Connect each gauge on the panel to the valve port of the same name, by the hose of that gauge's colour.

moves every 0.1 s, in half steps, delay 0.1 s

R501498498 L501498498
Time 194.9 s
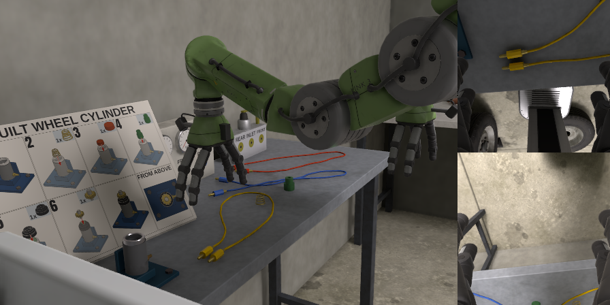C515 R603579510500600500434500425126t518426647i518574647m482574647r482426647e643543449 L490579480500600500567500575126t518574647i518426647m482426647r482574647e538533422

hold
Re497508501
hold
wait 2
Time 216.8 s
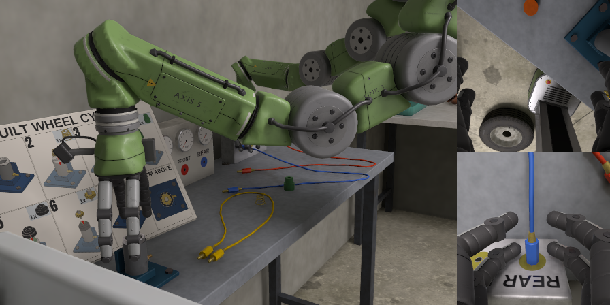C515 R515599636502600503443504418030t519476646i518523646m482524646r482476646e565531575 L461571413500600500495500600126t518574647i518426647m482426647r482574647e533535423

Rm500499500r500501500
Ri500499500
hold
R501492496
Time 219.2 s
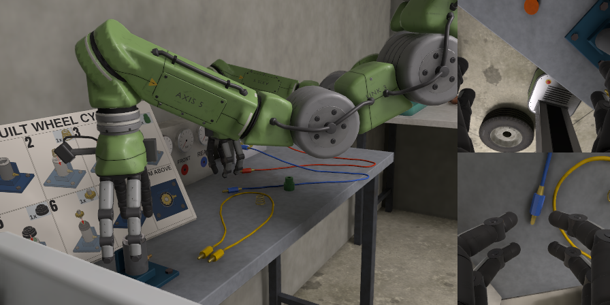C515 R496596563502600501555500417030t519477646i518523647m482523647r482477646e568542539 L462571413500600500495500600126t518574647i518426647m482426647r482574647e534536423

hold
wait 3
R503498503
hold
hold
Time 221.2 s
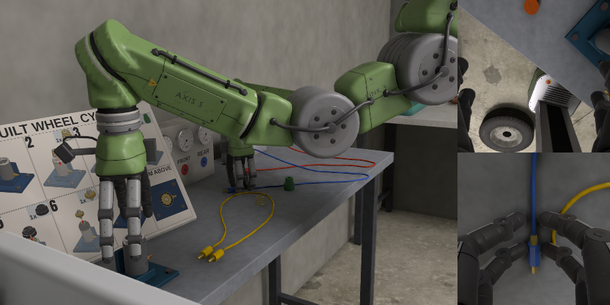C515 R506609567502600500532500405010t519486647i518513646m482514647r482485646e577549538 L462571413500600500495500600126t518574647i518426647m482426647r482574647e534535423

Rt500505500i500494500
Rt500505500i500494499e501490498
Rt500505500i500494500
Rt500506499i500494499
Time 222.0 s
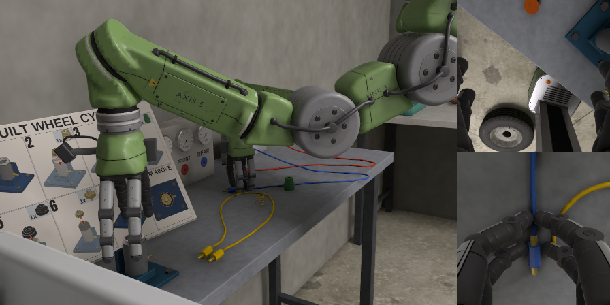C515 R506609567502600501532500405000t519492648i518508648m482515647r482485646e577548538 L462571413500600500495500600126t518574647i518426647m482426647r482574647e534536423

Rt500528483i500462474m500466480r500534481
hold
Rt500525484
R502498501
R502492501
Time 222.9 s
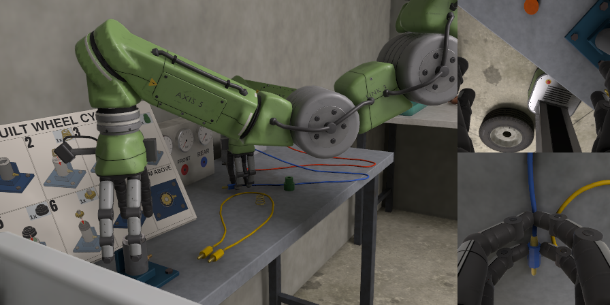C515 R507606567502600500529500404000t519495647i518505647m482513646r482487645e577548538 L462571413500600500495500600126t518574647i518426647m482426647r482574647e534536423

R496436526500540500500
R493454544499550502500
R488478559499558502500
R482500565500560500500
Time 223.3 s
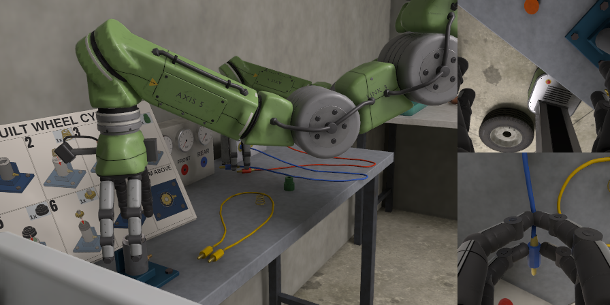C515 R506594573501600500501500400000t519495647i518505647m482513646r482487645e574544541 L462571413500600500495500600126t518574647i518426647m482426647r482574647e534536423

R474514563502558501500
R471520545501552503500
R472520529501544503500
R481516515502530501500
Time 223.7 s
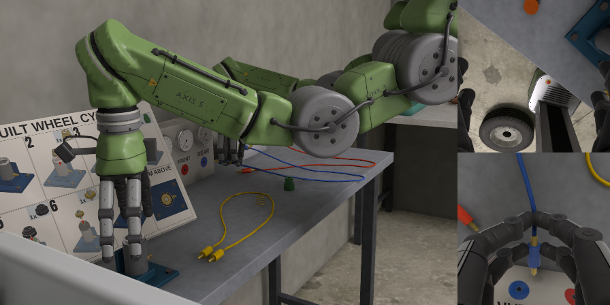C515 R500596585501600500459500409000t519495647i518505647m482513646r482487645e567542548 L462571413500600500495500600126t518574647i518426647m482426647r482574647e534536423

R489508507502518501500
R497502501501508503500
hold
hold
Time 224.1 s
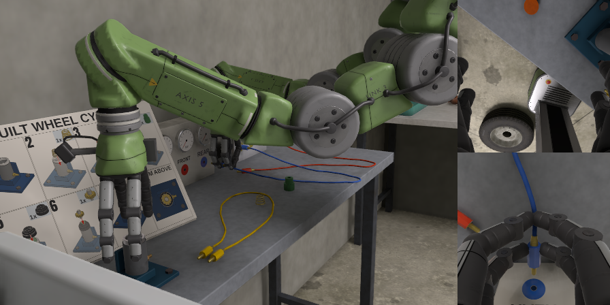C515 R497599588500600500445500417000t519495647i518505647m482513646r482487645e564542550 L462571413500600500495500600126t518574647i518426647m482426647r482574647e534536423

hold
R500498500
R497498503
R491498508
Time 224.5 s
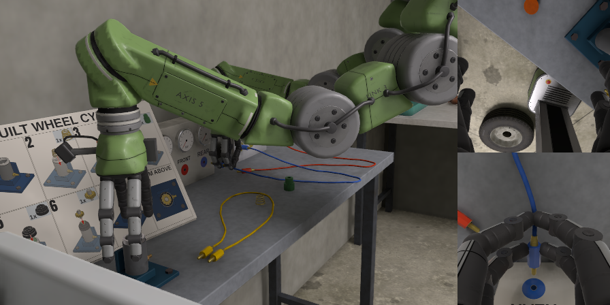C515 R496599588500600500445500416000t519495647i518505647m482513646r482487645e564542550 L462571413500600500495500600126t518574647i518426647m482426647r482574647e534536423

R488496513
R486496512
R484498512
R484498510
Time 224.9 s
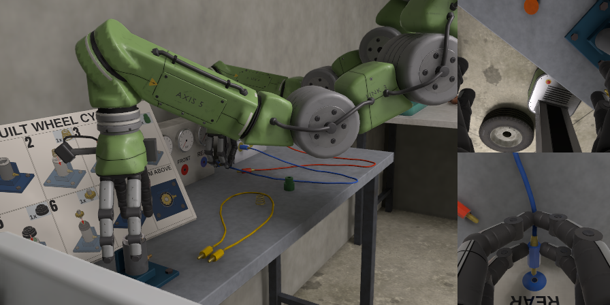C515 R493599590500600500445500417000t519495647i518505647m482513646r482487645e561540552 L462571413500600500495500600126t518574647i518426647m482426647r482574647e534536423

R489498509
R491496510501500503500
R491498508501500504500
R489496507503500505500
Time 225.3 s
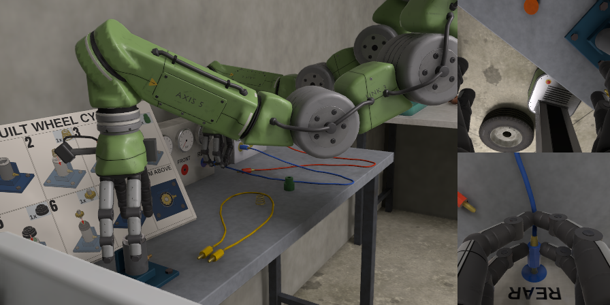C515 R490599592499600501445500416000t519495647i518505647m482513646r482488645e558538554 L462571413500600500495500600126t518574647i518426647m482426647r482574647e534536423

R489494509505500506500
R486494510505500506500
R486494512505500506500
R483492514505498506500
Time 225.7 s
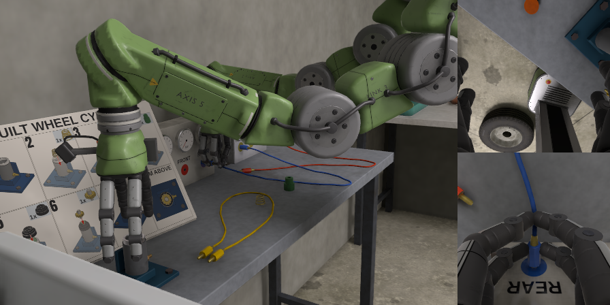C515 R488599593497600502445500417000t519495647i518505647m482513646r482488645e558537554 L462571413500600500495500600126t518574647i518426647m482426647r482574647e534536423

R481490515
R483492515i500464475
hold
Rt499524485i500465476m500467481r500532482
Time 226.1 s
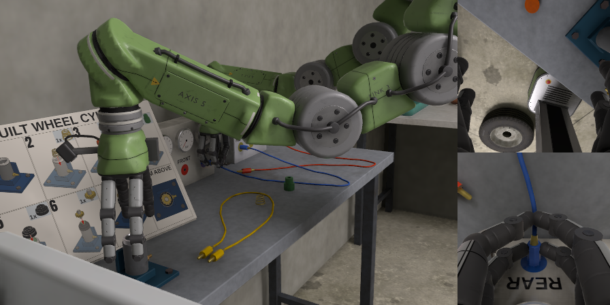C515 R487599594496600503445500416000t519495646i518505647m482513646r482487645e556536555 L463571412500600500495500600126t518574647i518426647m482426647r482574647e534535423

R491492510t499515490i500476484m500476487r500523488
R496494505t499497497i500499495m500495497r500505497
R501494503501500503500t500485500i500516499m500509501r500491501
R504494499t500482501i500519500m500511501r500490501
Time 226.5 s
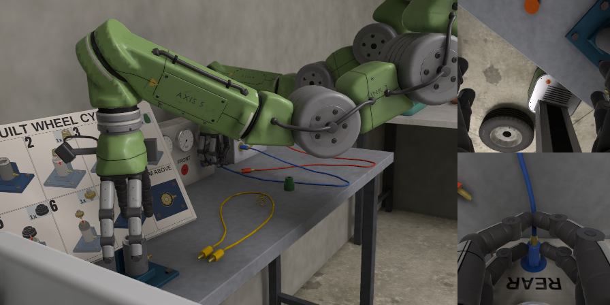C515 R487599594495600503445500416000t519492645i518505645m482513646r482486645e557537554 L462571413500600500495500600126t518574647i518426647m482426647r482574647e533535423

Rt500483502i500521502m500511501r500489501
Rt500494501i500511502m500506501r500494501
Ri500503500m500501500r500498500
Ri500498500r500501500
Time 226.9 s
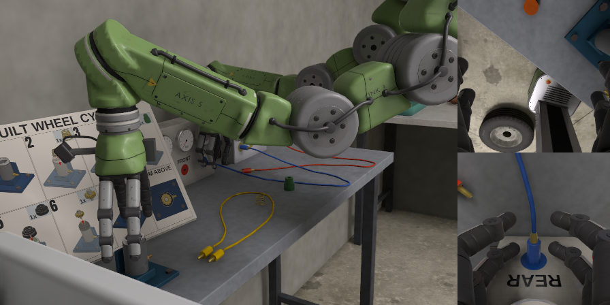C515 R487598594494600504445500416034t519476647i518525647m482524647r482476647e558538554 L462571413500600500495500600126t518574647i518426647m482426647r482574647e534536423

hold
R503500499
hold
R503502497
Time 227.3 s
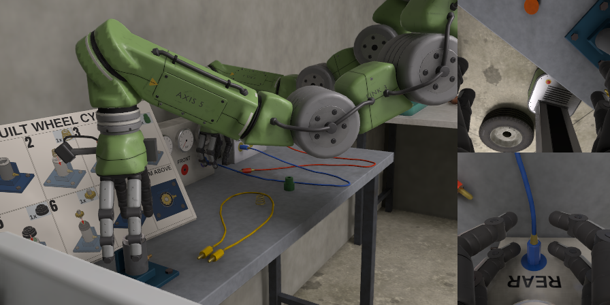C515 R487598594494600504445500416030t519477647i518523646m482523647r482477646e558538554 L462571413500600500495500600126t518574647i518426647m482426647r482574647e534536423

hold
hold
hold
R504488499
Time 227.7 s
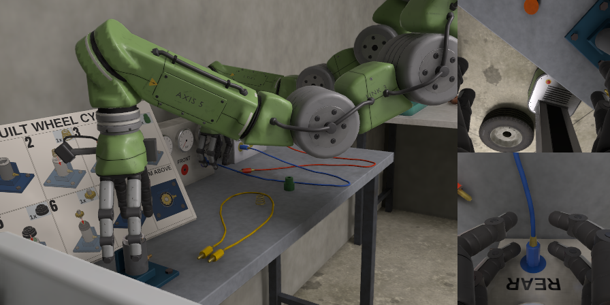C515 R488599594494600504445500416030t519477647i518523646m482523647r482477646e559538553 L462571413500600500495500600126t518574647i518426647m482426647r482574647e534536423

R509478499
R517464499500494500500
R530452503500488500500
R548450513499476497500
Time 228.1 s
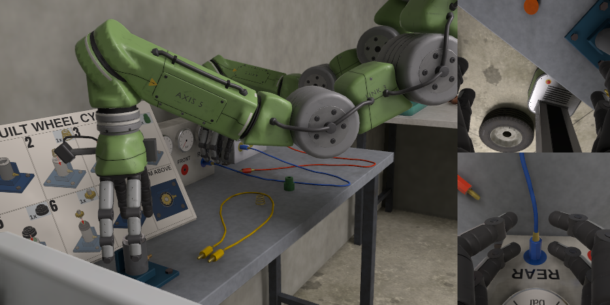C515 R490593594494600504448500415030t519477647i518523646m482523647r482477646e560538553 L462571413500600500495500600126t518574647i518426647m482426647r482574647e534536423

R566460525497464495500
R574480538497454495500
R575498547498448493500
R573514548498446493500
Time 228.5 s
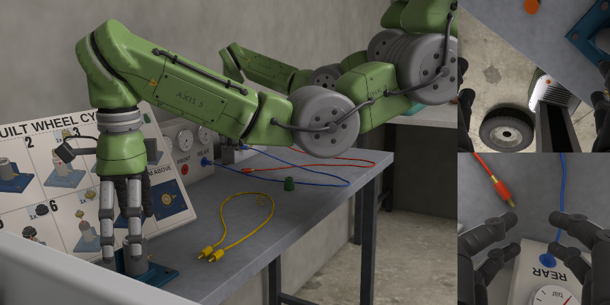C515 R504587600496600501474500403030t519477647i518523646m482523647r482477646e567539554 L462571413500600500495500600126t518574647i518426647m482426647r482574647e534536423

R568526544500448494500
R552532535500452494500
R535530523502460494500
R521524513501472496500
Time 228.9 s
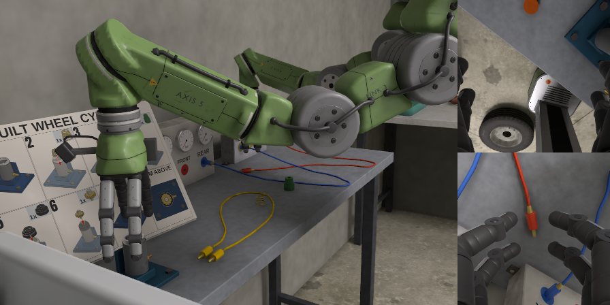C515 R516592609500600499511499401030t519477647i518523646m482523647r482477646e573539557 L462571413500600500495500600126t518574647i518426647m482426647r482574647e534536423

R513516506501482498500
R505508504
hold
R503498499500500500500
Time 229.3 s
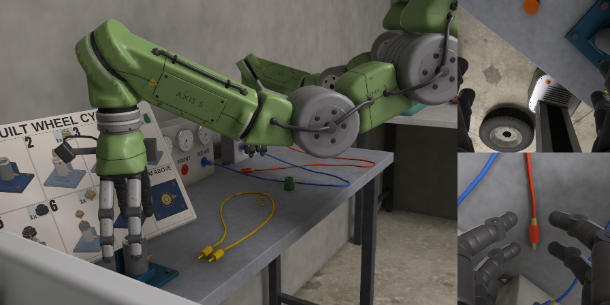C515 R518596610502600500523500403030t519477647i518523646m482523647r482477646e573540557 L462571413500600500495500600126t518574647i518426647m482426647r482574647e534536423

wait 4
R501498498
R500498500
hold
hold
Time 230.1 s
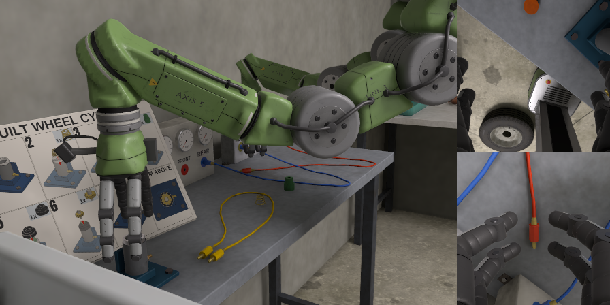C515 R518596610502600500523500403030t519477647i518523646m482523647r482477646e573540558 L462571413500600500495500600126t518574647i518426647m482426647r482574647e534536423

hold
R501508498t500501500m500499500
R501520498t500506498i500493498m500493498r500507498
R501538498t500503500i500498500m500498500r500502500e499502497 Le497502501
R503548499502502501500t500503499i500497499m500496499r500504499
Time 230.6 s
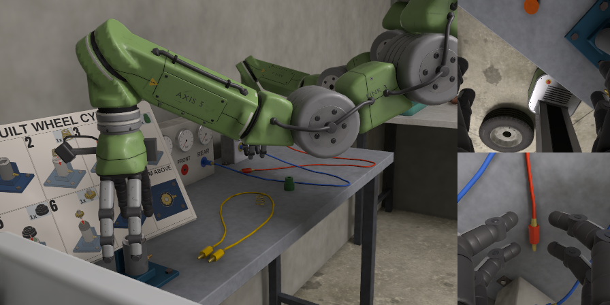C515 R518598610502600500523499403027t519478647i518522646m482522646r482478646e573540558 L462571413500600500495500600126t518574647i518426647m482426647r482574647e534536423

R503546499t500508498i500489497m500489497r500511497
R503536499t500503500i500497501m500497501r500503501
R503524499t500503501m500498501r500502501
R503514499t500501501i500500502m500500502r500500502
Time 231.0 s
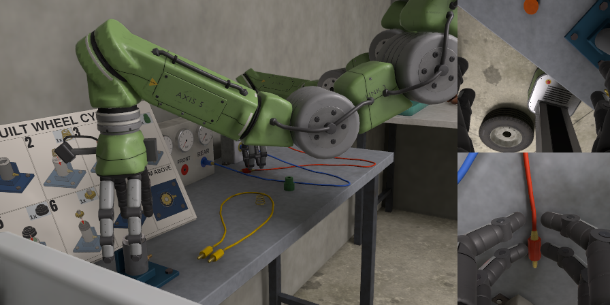C515 R518608610502600500522500402012t519485645i518514644m482513645r482487644e573542557 L462571413500600500495500600126t518574647i518426647m482426647r482574647e534536423

Rt500503501i500497501m500497501r500503501
Rt500504500i500496500m500496500r500504500
Rt500504500i500495500m500501500r500499500
Rt500505500i500495500
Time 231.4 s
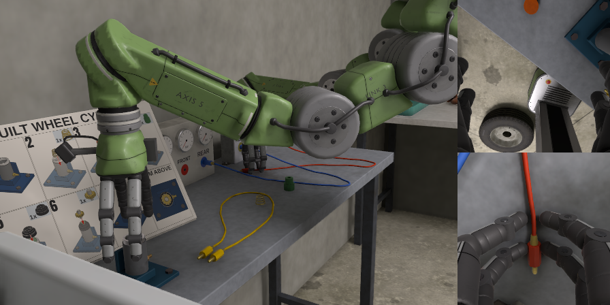C515 R518609610502600501522500402010t519487647i518513647m482515647r482486647e574542557 L462571413500600500495500600126t518574647i518426647m482426647r482574647e534536423

R502500501501502498500t500504500i500495500
Rt500504500i500495500
R503500499500500500500t500505500i500495500
R503500499t500505500i500494500
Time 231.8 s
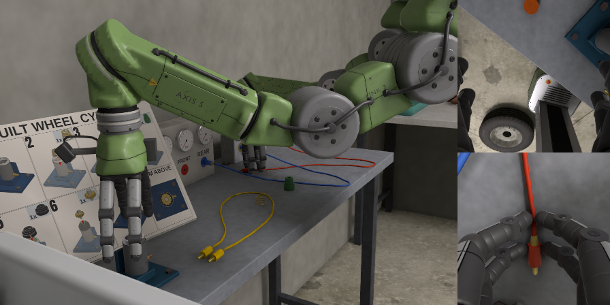C515 R518609610502600501521500402001t519492647i518509647m482516647r482484647e573542557 L462571413500600500495500600126t518574647i518426647m482426647r482574647e534536423

Rt500506499i500493499
Rt500507497i500490496m500493498r500507498
Rt500517491i500477487m500479491r500521491
Rt500525485i500465478m500468483r500532483
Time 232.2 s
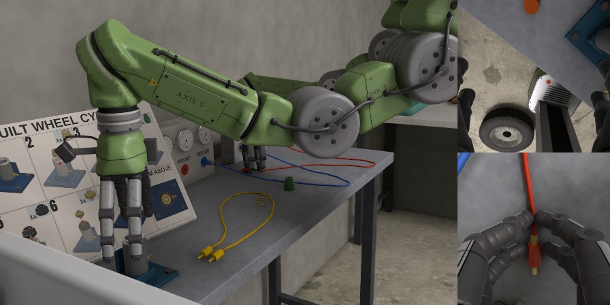C515 R518609610502600501521500402000t519493648i518508648m482515647r482485647e573542557 L462571413500600500495500600126t518574647i518426647m482426647r482574647e534536423

Rt500528483i500462474m500466480r500534480
R502498501t500527483
R503490499
R501480498i500466477
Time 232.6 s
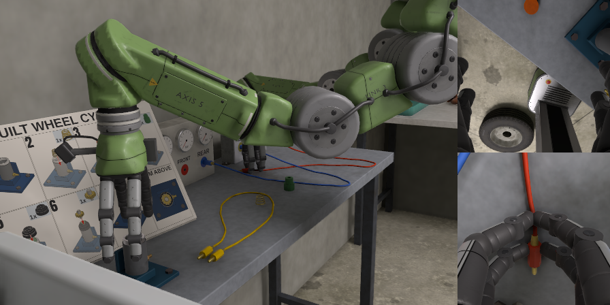C515 R518609610502600501521500402000t519494647i518505647m482513646r482488646e573542557 L462571413500600500495500600126t518574647i518426647m482426647r482574647e534536423

R497460495500504500500
R493442487500510500500t500524486
R482436463499520502500
R469438438497528501500
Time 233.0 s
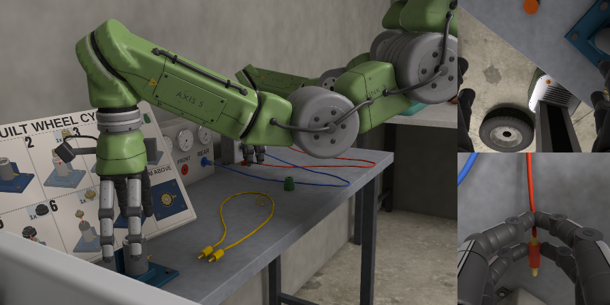C515 R517602609502600501518500402000t519496646i518505647m482513646r482488646e573541556 L462571413500600500495500600126t518574647i518426647m482426647r482574647e534536423

R454460420498536499500
R444484411498542499500
R438500409496542501500
R433502412495542503500
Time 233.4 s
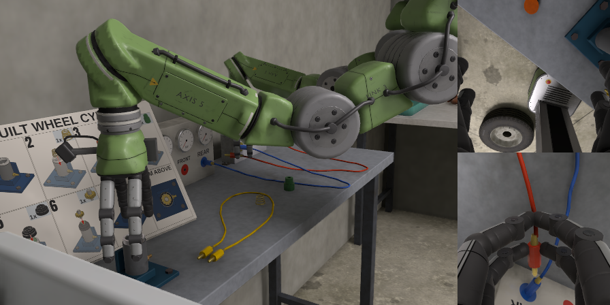C515 R508593593502600500492500400000t519496646i518505647m482513646r482488646e570540551 L462571413500600500495500600126t518574647i518426647m482426647r482574647e534536423

R427504418497542503500
R425508424497542501500
R435512440499540502500
R451518457499534504500
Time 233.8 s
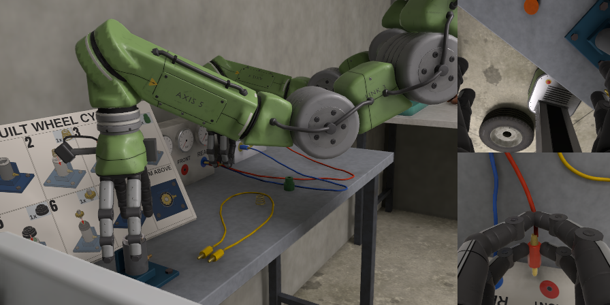C515 R492595575501600498461498408000t519496646i518505647m482513646r482488646e562540546 L462571413500600500495500600126t518574647i518426647m482426647r482574647e534536423

R469520478499524504500
R485516495499514504500
R495506503499506502500
hold
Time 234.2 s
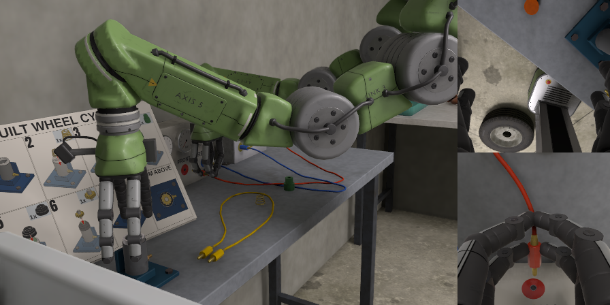C515 R483599569499600497445497417000t519496646i518505647m482513646r482488646e557540544 L462571413500600500495500600126t518574647i518426647m482426647r482574647e534536423

hold
R504500499499500502500
hold
R502498501
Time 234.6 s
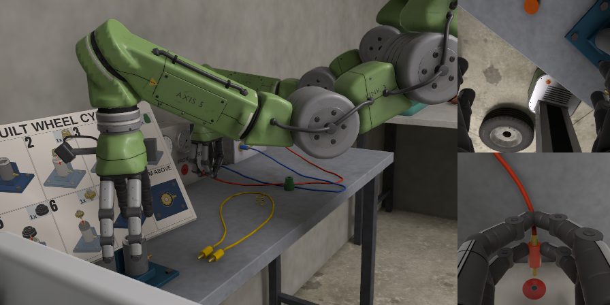C515 R483599569498600497444497417000t519496646i518505647m482513646r482488646e557540545 L462571413500600500495500600126t518574647i518426647m482426647r482574647e534536423

hold
R496498505497500497500
R493498510496498492500
R488496513
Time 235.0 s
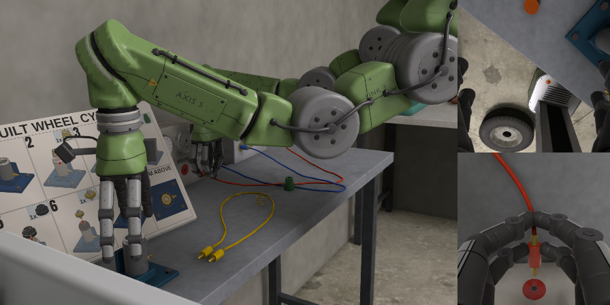C515 R483599570499600496444496417000t519496646i518505647m482513646r482488646e556539545 L462571413500600500495500600126t518574647i518426647m482426647r482574647e534536423

R483496514
R484498512
R486498510
R491496510
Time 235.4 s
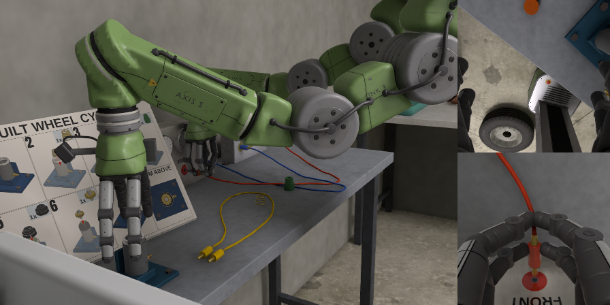C515 R479599572502600495445497417000t519496646i518505647m482513646r482488646e551534548 L462571413500600500495500600126t518574647i518426647m482426647r482574647e534536423

R491494510501500503500
R491498508503500505500
R491496508505500506500
R489494509505500506500t499524485
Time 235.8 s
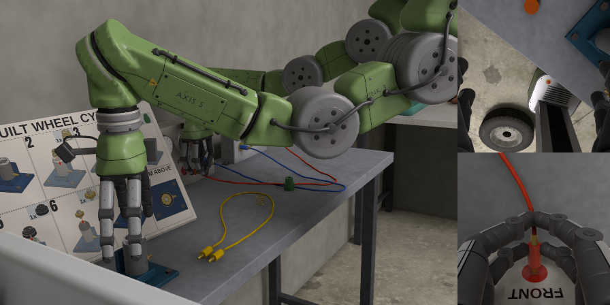C515 R477599574500600496445497417000t519496646i518505647m482513646r482488646e549532549 L462571413500600500495500600126t518574647i518426647m482426647r482574647e534536423

R486496510504502508500
R486496512504502508500
R483492515505500506500t500524485
R479492519
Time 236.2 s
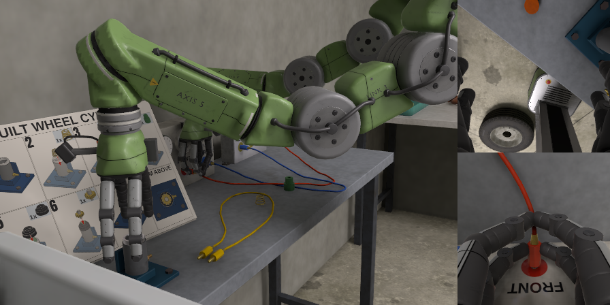C515 R475599575497600498444497417000t519496646i518505647m482513646r482488646e549533549 L462571413500600500495500600126t518574647i518426647m482426647r482574647e534536423

R477492520
R482492517501498503500
R483492515i500466477m500467481r500532481
R490494512t500514491i500477486m500476488r500523488
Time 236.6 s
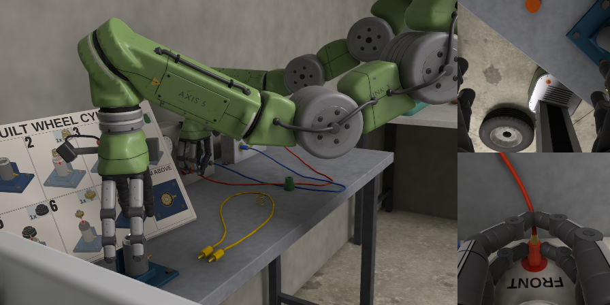C515 R474599576495600500444497417000t519496646i518505647m482513646r482488646e548532549 L463571412500600500495500600126t518574647i518426647m482426647r482574647e533536423

R496494507t500496498i500499496m500495497r500505497
R499496504500500500500t500485500i500516500m500508501r500491501
R504496501t499482501i500520501m500511501r500489501
Ri500521502m500511501r500489501
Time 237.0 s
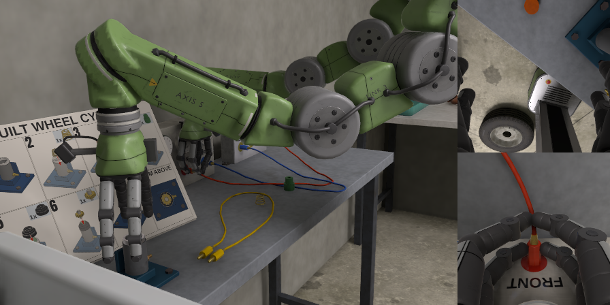C515 R474599576494600500444497417000t519491645i518507644m482514646r482486646e550534549 L462571413500600500495500600126t518574647i518426647m482426647r482574647e533536423

Ri500510500m500506500r500494500
Rt500499500i500502500m500501500r500499500
Ri500498500
hold
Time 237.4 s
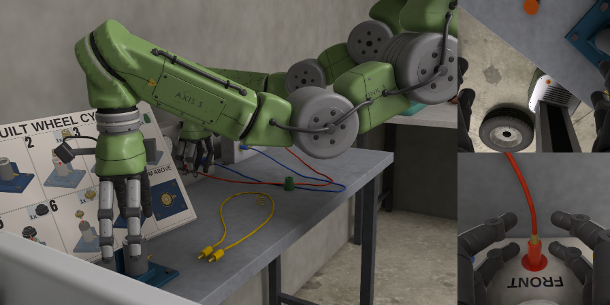C515 R474599576494600500445497417032t518476647i518525646m482524647r482476646e550534548 L462571413500600500495500600126t518574647i518426647m482426647r482574647e534536423

R505486497
R507472490
R513452473500494500500
R520440450499486497500
